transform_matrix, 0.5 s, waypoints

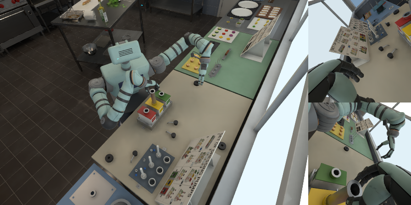R 336 72 247, -1 6 -100, 8 99 6, 30, tips 13 17 104, 20 60 105, 6 60 105. L 412 381 250, 0 0 -100, -82 58 0, 46, tips 13 -10 104, 20 -68 106, 5 -68 105. Base. Camera 1020 -205 1019, -59 24 -77, 45 89 -7
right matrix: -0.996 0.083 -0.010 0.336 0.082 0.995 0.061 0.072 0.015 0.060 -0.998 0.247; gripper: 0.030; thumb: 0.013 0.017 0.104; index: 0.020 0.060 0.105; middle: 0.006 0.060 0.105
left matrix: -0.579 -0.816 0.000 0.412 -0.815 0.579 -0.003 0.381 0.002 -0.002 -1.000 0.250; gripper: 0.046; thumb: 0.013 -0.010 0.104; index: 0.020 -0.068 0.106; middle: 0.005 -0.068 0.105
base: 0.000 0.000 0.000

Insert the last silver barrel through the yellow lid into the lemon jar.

right matrix: -0.996 0.084 -0.009 0.337 0.084 0.996 0.030 0.077 0.012 0.029 -1.000 0.243; gripper: 0.016; thumb: 0.014 0.030 0.101; index: 0.019 0.053 0.103; middle: 0.005 0.053 0.103
left matrix: -0.579 -0.815 0.000 0.412 -0.815 0.579 -0.002 0.380 0.001 -0.002 -1.000 0.250; index: 0.020 -0.069 0.106
